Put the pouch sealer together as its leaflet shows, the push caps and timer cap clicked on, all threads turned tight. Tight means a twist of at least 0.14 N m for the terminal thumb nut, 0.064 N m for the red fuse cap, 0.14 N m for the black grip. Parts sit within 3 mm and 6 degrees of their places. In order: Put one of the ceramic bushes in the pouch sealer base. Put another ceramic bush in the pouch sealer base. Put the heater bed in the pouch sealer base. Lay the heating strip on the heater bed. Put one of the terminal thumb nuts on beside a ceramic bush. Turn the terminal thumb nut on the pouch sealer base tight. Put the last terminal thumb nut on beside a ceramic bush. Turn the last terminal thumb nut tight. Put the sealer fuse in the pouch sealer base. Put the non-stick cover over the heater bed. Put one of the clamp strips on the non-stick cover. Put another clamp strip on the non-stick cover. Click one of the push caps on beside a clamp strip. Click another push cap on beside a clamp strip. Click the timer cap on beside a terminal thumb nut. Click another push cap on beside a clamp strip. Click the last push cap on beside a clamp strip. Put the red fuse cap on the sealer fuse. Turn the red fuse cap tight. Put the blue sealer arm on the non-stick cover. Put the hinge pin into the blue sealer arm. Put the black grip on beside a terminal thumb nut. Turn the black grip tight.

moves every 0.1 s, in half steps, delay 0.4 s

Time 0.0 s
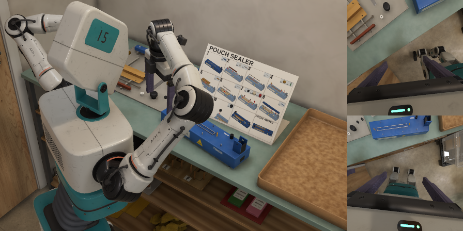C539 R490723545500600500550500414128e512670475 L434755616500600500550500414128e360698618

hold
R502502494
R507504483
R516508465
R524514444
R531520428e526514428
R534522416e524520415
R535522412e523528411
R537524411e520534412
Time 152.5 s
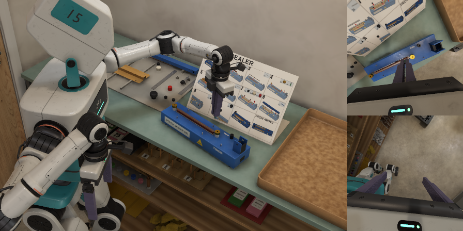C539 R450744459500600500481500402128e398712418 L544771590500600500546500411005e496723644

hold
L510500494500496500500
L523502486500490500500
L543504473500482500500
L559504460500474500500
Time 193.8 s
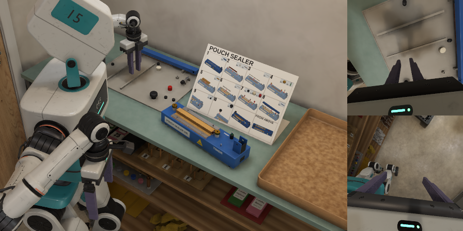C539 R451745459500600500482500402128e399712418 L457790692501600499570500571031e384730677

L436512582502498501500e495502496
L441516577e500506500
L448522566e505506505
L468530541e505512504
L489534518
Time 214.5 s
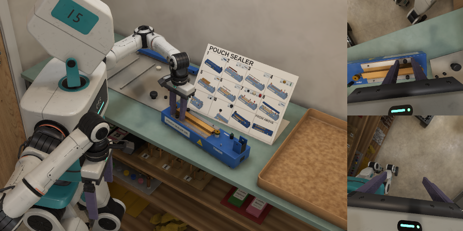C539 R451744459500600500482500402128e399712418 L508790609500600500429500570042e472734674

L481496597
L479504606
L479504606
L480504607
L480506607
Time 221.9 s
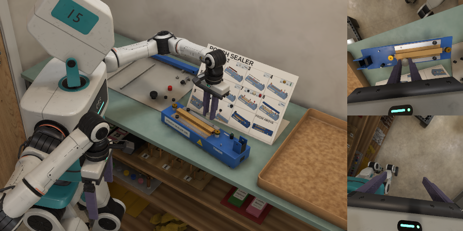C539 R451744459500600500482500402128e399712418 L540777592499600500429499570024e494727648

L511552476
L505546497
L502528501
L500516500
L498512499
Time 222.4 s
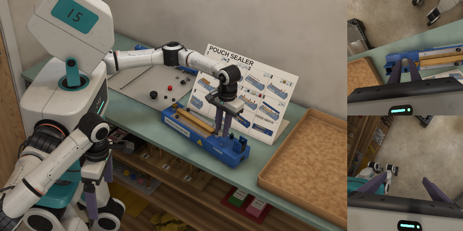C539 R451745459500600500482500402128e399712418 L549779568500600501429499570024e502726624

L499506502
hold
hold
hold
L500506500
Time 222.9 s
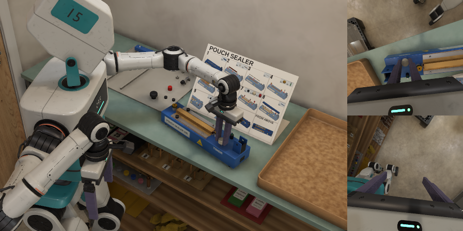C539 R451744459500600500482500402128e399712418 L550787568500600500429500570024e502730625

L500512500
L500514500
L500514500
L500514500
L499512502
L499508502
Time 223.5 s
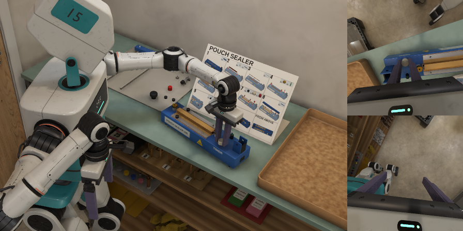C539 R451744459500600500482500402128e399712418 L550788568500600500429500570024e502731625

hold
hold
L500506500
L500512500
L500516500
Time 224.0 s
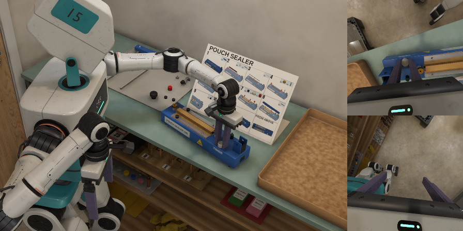C539 R451744459500600500482500402128e399712418 L550791568500600500429500570024e502732626

L500518500
L500518500
hold
L500506500
L500496500
L500494500
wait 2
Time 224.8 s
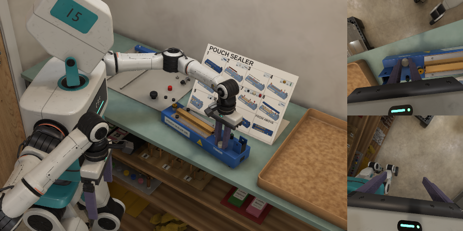C539 R450744459500600500482500402128e399712418 L550791568501600500428501570024e502732625

hold
L500494500500500500510
L500494500500500500508
hold
hold
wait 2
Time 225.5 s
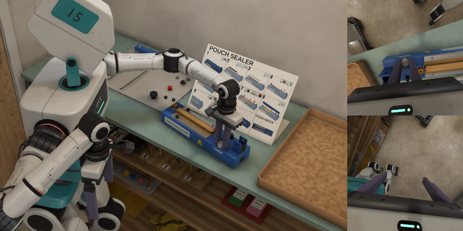C539 R451744459500600500482500402128e399712418 L550791568500600500428500570024e502732625

hold
hold
hold
hold
L500488500
L499474504
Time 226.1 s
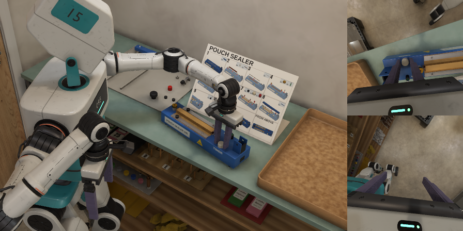C539 R451744459500600500482500402128e399712418 L550791568500600500428500570032e502732625

L491460518
L480456540
L468472568
L459496588
L452506597
L450504596
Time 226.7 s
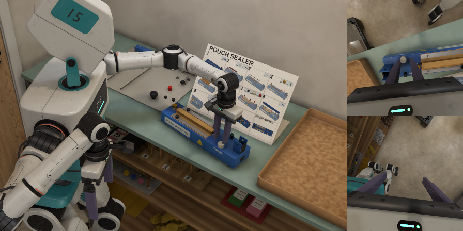C539 R451745459500600500482500402128e399712418 L548784571500600500429500570032e502730627

L450502596
L448502596
L446502595
L447500593
L447500593
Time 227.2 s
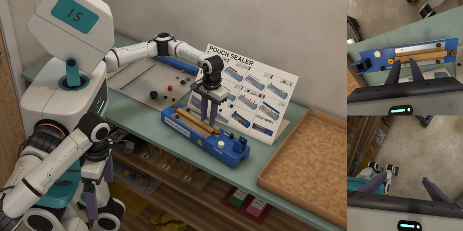C539 R451744459500600500482500402128e399712418 L537783595501600500428501570032e493730651

L447500593
L445500593
L443502592
L444508590
L444514588
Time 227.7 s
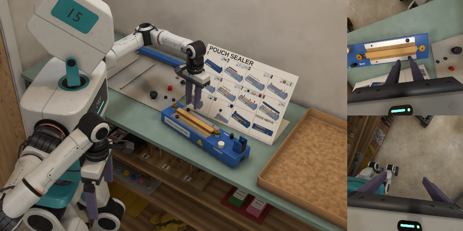C539 R451744459500600500482500402128e399712418 L522783621501600500429501570032e473731673

L445528586
L446540580e405498521
L450548573e415502514
L457550563
L474548541
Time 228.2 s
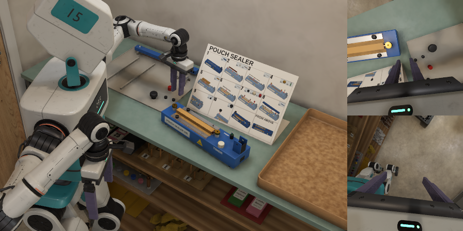C539 R451744459500600500482500402128e399712418 L506785646500600500429500570032e447730686

L489542518
L497528503
L500514500
L500504500
L500502500
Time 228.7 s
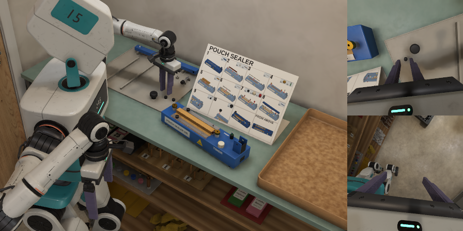C539 R450744459500600500482500402128e399712418 L496798662500600500429500570032e426729689

hold
hold
L500506500
L500514500
L500518500
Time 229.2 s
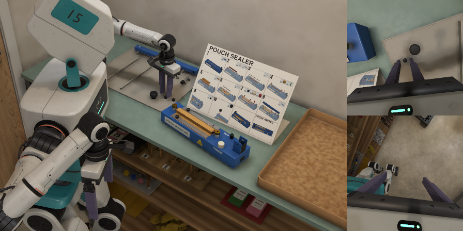C539 R451744459500600500482500402128e399712418 L495801662500600500428500570032e426728689

L500516500
L500512500
L502508501
hold
hold
hold
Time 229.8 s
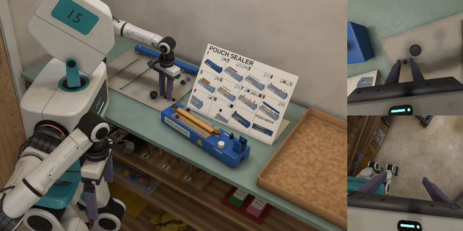C539 R451744459500600500482500402128e399712418 L495805662500600500429500570032e426728689

L500500500500500500474
hold
hold
hold
hold
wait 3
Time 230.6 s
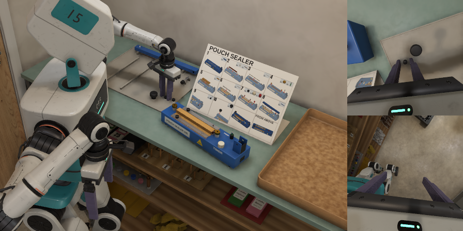C539 R451744459500600500482500402128e399712418 L496806662500600500429500570024e426728689

L500494500
L498482499
L501462498
L504440495
L515432477
L534436453
L549446437
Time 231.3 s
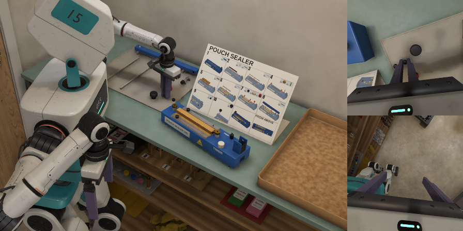C539 R451744459500600500482500402128e399712418 L496804662500600500429500570014e426728689

L555456428
L557466423
L558478421
Re498500499 L560488419e591498463
L562494420
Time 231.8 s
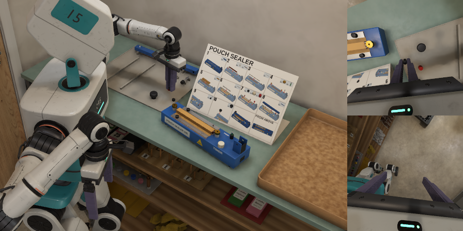C539 R451744459500600500482500402128e399712418 L502787653500600500429500570014e437730688

L561496417
L561498417
L561498417
L561498417
L561498417
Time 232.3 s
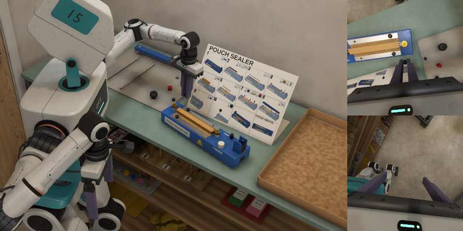C539 R451744459500600500482500402128e399712418 L519781631499600500428499570014e464730679

L560498419
L552506432
L539522451
L523528471
L509522490
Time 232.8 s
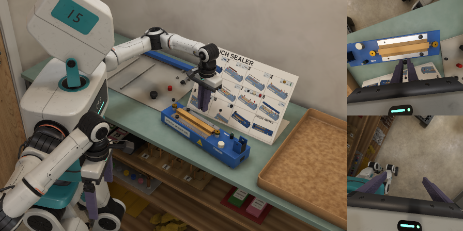C539 R451744459500600500482500402128e399712418 L535781608499600500428499570014e486730661

L502516499
L500514500
L500508500
hold
hold
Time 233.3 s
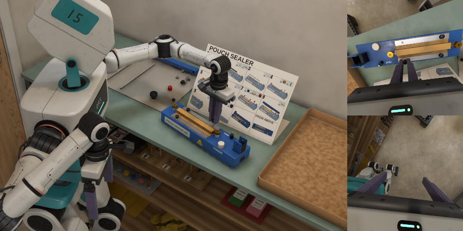C539 R451744459500600500482500402128e399712418 L544785596500600500428499570014e493731649

L499502502
L501506502
L502510501
L502512501
L500512500
L500510500
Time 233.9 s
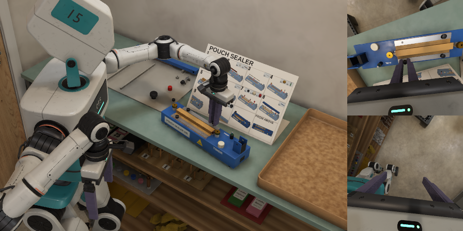C539 R451744459500600500482500402128e399712418 L544787597500600500429500570014e493732650

L500506500
hold
hold
L500504500
L500510500
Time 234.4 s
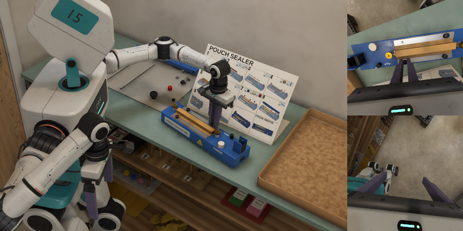C539 R451744459500600500482500402128e399712418 L545790597500600500429500570014e493734650

L500512500
L500516500
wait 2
L500504500
L500496500
L500494500
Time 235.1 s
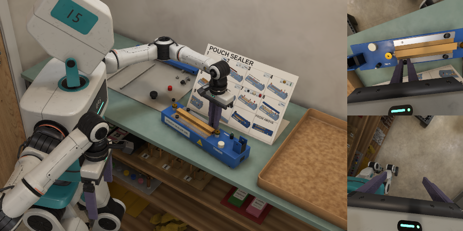C539 R450744459500600500482500402128e399712418 L545791597500600500429500570014e493734650

hold
hold
L500492500500500500517
hold
hold
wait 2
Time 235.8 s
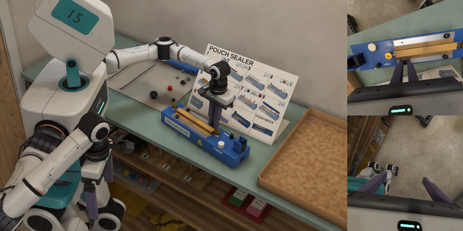C539 R451744459500600500482500402128e399712418 L545791597500600500429500570014e493734650

L500504500500500500500
hold
hold
hold
L499488502
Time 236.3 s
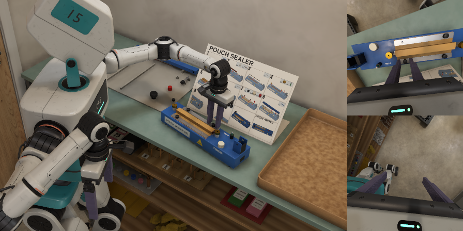C539 R451744459500600500482500402128e399712418 L545790597500600500429500570031e493733650

L499474504
L490464520
L480464542500498500500
L464480569500496500500
L453498585500494500500
L449504592500494500500
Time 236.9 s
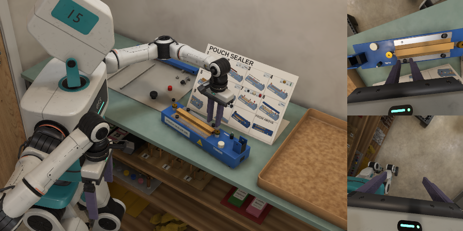C539 R451744459500600500482500402128e399712418 L544787597500600500429500570031e493732650

L447502593499494502500
L445502591499494502500
L444506588501494502500
L443516586501494502500
L441528583
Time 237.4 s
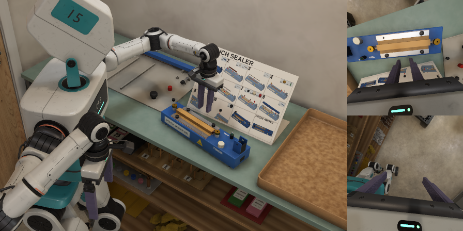C539 R451744459500600500482500402128e399712418 L534783616501600500426501567031e481732666

L438534580500496500500
L439534578500494500500
L443538571499494502500
L452542561499496502500
L469542537502498501500
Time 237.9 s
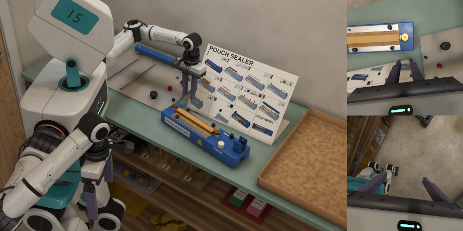C539 R451744459500600500482500402128e399712418 L519786640500600500423500563031e458732682

L487538515502498501500
L497526503
L499514502
L500506500
hold
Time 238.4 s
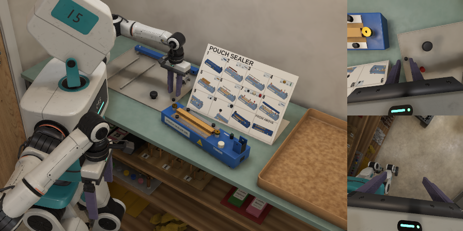C539 R450744459500600500482500402128e399712418 L505797657500600500420500560031e436729688

hold
L500508500
L502514501
L502518501
L502516501
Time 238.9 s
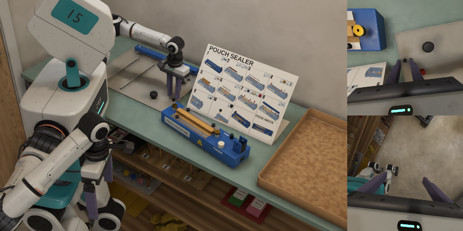C539 R451744459500600500482500402128e399712418 L504801658500600500420500560031e436729688

L500512500
L500508500
hold
L500502500
hold
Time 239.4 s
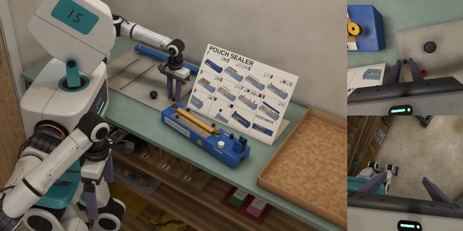C539 R451744459500600500482500402128e399712418 L505805658500600500420500560031e437729688

hold
L500500500500500500476
hold
hold
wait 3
L500494500
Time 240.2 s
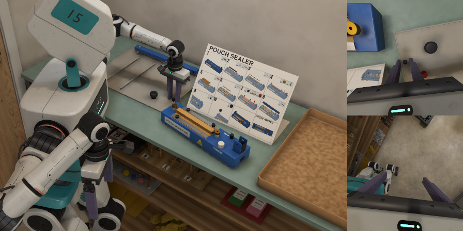C539 R451744459500600500482500402128e399712418 L505806658500600500420500560031e437729688

L500480500
L501456496
L503432490
L508420471500502500500
L516422444499504502500
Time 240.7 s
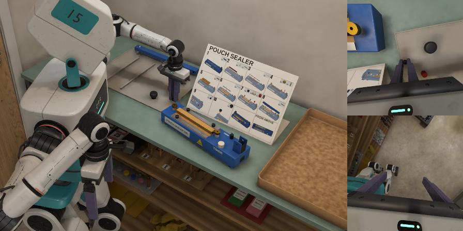C539 R451744459500600500482500402128e399712418 L505805658500600500420500560014e437729688

L523438419499504502500
L526460406500504500500e584506476
Re498500499 L530480400500506500500e588500469
L535492398500506500500
L537496396500506500500
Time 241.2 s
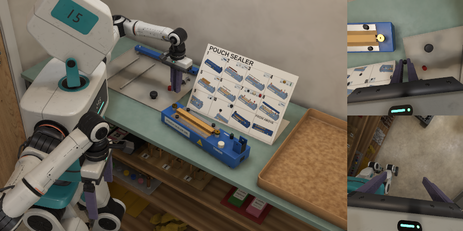C539 R450744459500600500482500402128e399712418 L507786649500600500421500561014e441730688

L538498394498506499500
L541498397498506499500
L543498398498506499500
L545498398
L547498401499504498500e568492419
